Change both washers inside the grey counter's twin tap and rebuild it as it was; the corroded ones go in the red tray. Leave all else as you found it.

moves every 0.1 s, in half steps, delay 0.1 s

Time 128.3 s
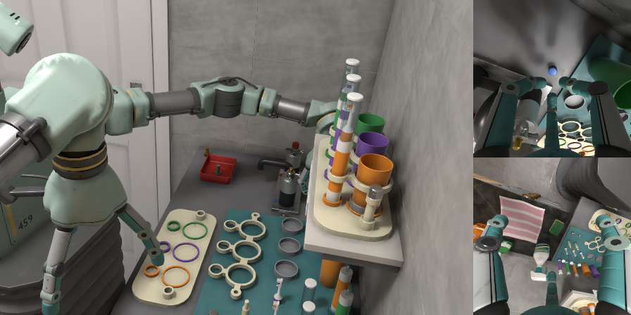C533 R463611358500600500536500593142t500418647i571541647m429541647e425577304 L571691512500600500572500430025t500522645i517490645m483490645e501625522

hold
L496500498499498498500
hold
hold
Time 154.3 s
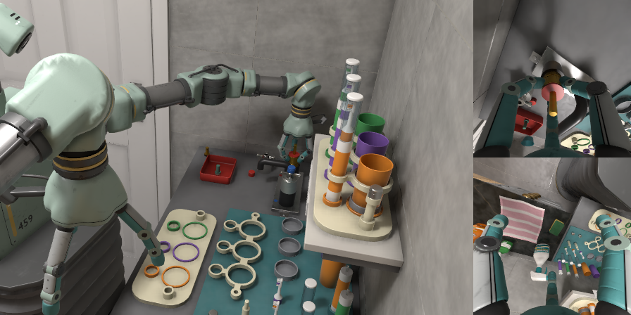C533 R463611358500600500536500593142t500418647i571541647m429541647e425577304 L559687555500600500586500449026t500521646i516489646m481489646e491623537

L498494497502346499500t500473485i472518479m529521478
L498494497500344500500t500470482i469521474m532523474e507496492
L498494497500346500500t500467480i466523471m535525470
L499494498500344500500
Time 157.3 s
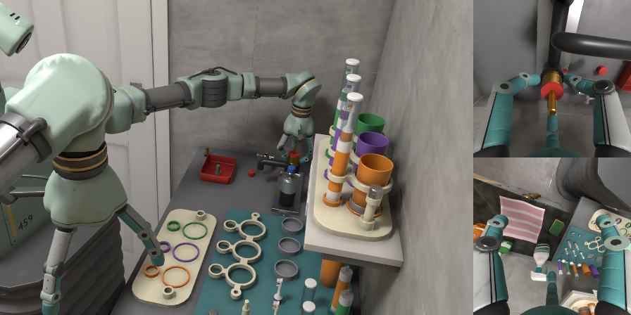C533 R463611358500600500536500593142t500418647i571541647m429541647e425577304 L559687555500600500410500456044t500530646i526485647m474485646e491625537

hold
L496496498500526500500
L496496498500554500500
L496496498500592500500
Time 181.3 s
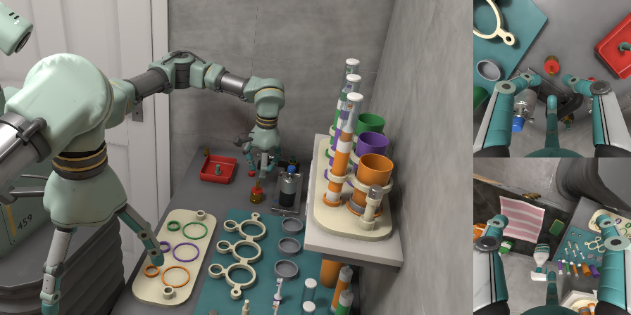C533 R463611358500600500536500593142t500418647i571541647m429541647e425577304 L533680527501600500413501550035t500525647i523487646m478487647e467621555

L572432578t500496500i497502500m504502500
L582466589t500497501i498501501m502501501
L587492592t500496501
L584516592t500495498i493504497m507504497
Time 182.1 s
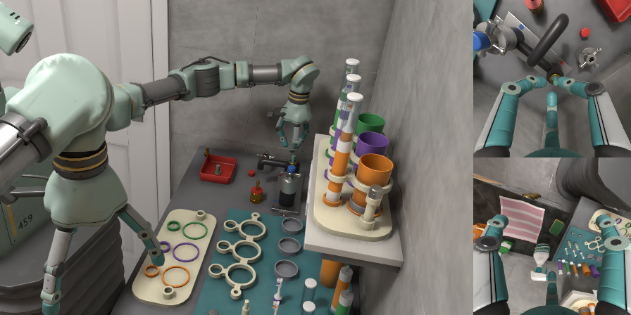C533 R464611358500600500536500593142t500418647i571541647m429541647e425577304 L556675552500600498413501550023t500520646i517490646m484490646e485621543

hold
hold
hold
hold
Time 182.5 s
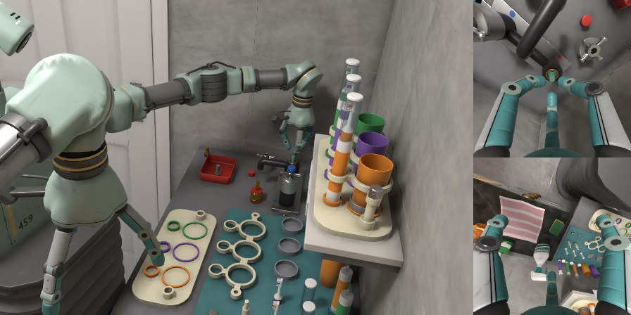C533 R463611358500600500536500593142t500418647i571541647m429541647e425577304 L559679555500600499413500550024t500520647i518490647m483490646e490622538

hold
L496516498
L496536498
L496546498
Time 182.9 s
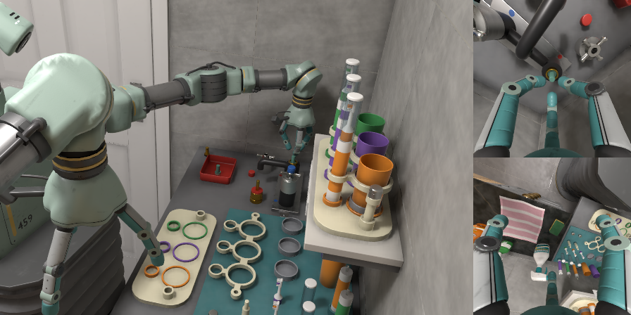C533 R463611358500600500536500593142t500418647i571541647m429541647e425577304 L559680555500600500413501550024t500520647i518490647m483490646e490622538

L496544498t500496500i496502500m503502500
L496530498t500495500i495503500m504502500
L496516498t500495500
Lt500495500i495503500m504502500
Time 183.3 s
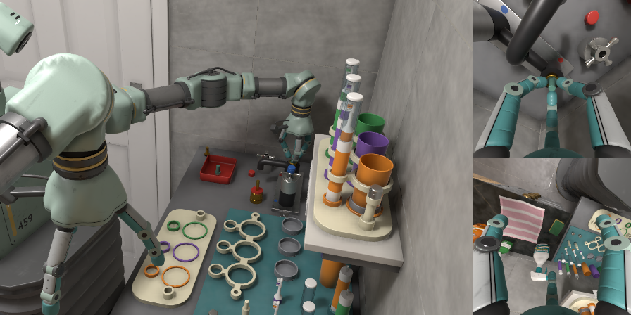C533 R463611358500600500536500593142t500418647i571541647m429541647e425577304 L559687555500600500413500550017t500516647i515492647m485492647e490626537

Lt500495500i495503500m504502500
Lt500495500i495503500m504502500
Lt500497500i494503499m504503500
Lt500498499i496502498m503502499
Lt500495497i492504495m507504496
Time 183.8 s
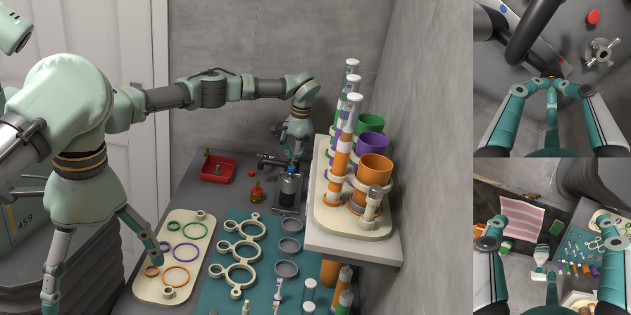C533 R463611358500600500536500593142t500418647i571541647m429541647e425577304 L559687555500600500413501550009t500512647i511494648m489493647e490626537

Lt500491495i489507492m511506493
Li488507493m511506493
hold
hold
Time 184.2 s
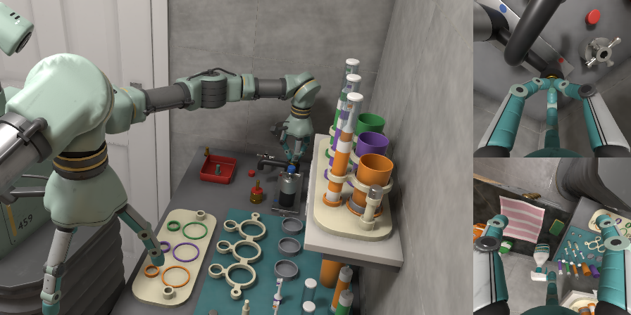C533 R464611358500600500536500593142t500418647i571541647m429541647e425577304 L559687555500600500413500550007t500511647i510495647m490494646e490626537

Lt500493496i491505494m508505495
Lt500494497i492504496m507504496
hold
hold
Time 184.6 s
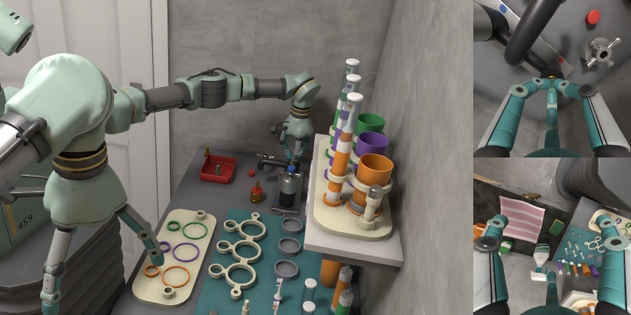C533 R463611358500600500536500593142t500418647i571541647m429541647e425577304 L559687555500600500413500550007t500511646i510495647m489494646e490626537

L493474498
L489450498500504500500
L461430504500512500500
L425428510500522500500
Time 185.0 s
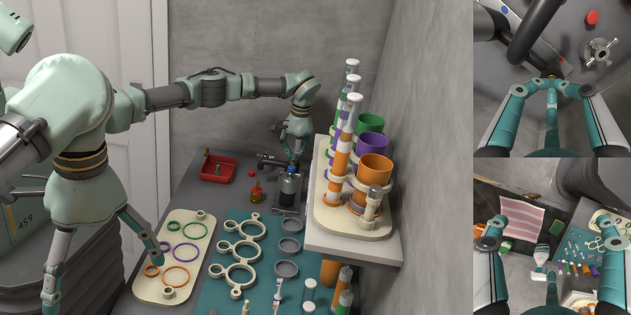C533 R464611358500600500536500593142t500418647i571541647m429541647e425577304 L559685555500600500413501550008t500511646i510494647m489494646e490625538

L386452517500528500500
L359482521500532500500
L347510521500534500500t500493497i491506495m509505495
L344526520500536500500t500492496i489507494m510506494
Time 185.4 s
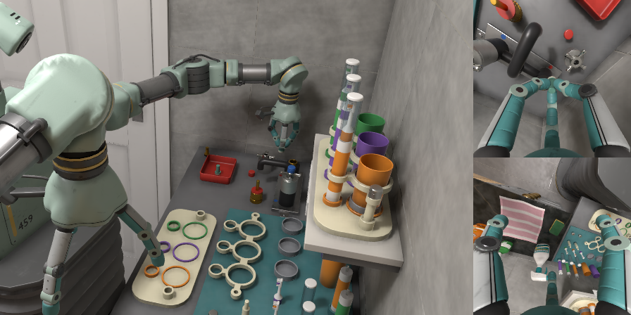C533 R464611358500600500536500593142t500418647i571541647m429541647e425577304 L549677557501600500419500559008t500511646i510494647m489494646e475621551

Re505500504 L345538519498536501500i489507493e358476564
L348546519498536501500
L350552518498534501500
L355554519498534501500
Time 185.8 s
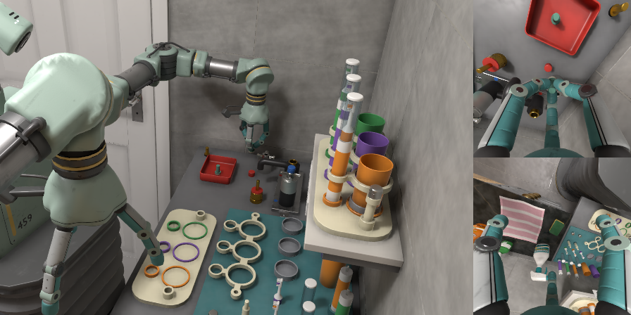C533 R463611358500600500536500593142t500418647i571541647m429541647e425577304 L523682561501600501433500575007t500511646i510495647m489494646e451617562

L371548517498530501500
L396540514498524501500
L434526508e448498506
L465512503500508500500
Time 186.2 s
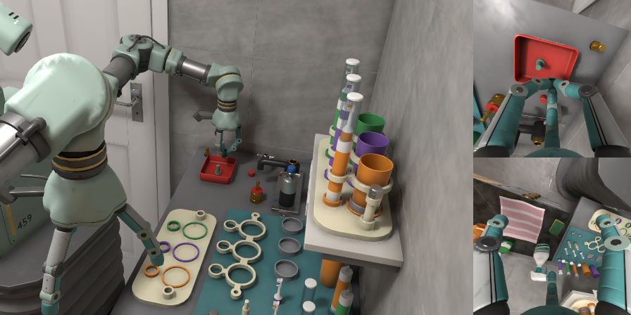C533 R463611358500600500536500593142t500418647i571541647m429541647e425577304 L502690563501600500447500585007t500511646i510495646m489494646e433614566

hold
hold
hold
hold
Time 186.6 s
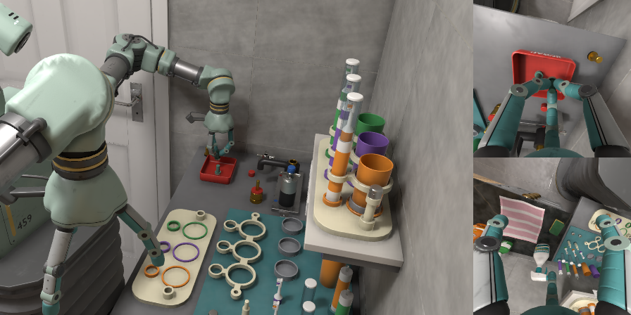C533 R464611358500600500536500593142t500418647i571541647m429541647e425577304 L498692564501600500450500586007t500511646i510495646m489494646e430614566

hold
hold
hold
L500496500
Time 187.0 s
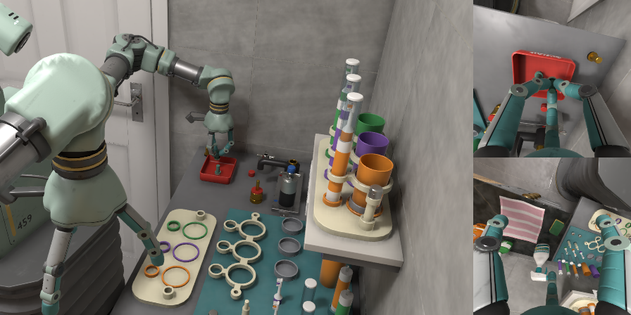C533 R463611358500600500536500593142t500418647i571541647m429541647e425577304 L498692564500600500450500586007t500511646i510495646m489494646e430614566

hold
hold
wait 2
L497504500
L496512501
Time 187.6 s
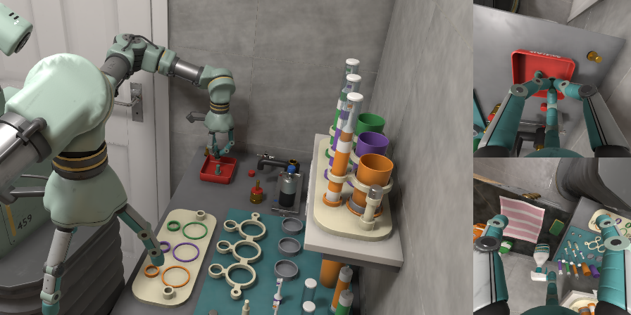C533 R463611358500600500536500593142t500418647i571541647m429541647e425577304 L498692564500600500450500586007t500511646i510495646m489494646e430614566

L496528501
L497542500
L499544498500500500500
L497538500t500493497i493505496m508505496
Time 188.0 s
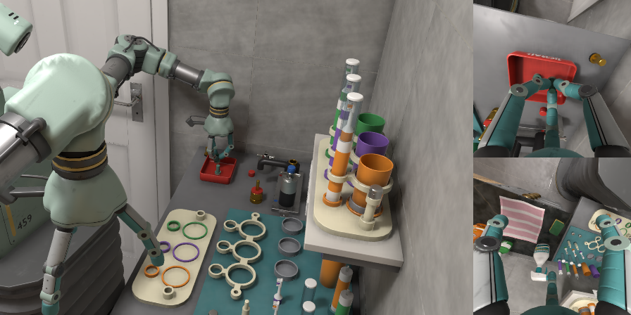C533 R463611358500600500536500593142t500418647i571541647m429541647e425577304 L498697564500600500450500586007t500511646i510495646m489494646e431615566

L497522500t500498499i497502499m503502499
L497510500t500501500i501500500m499500500
Lt500502500i502499500m498499500
Lt500503500i503498500m497498500
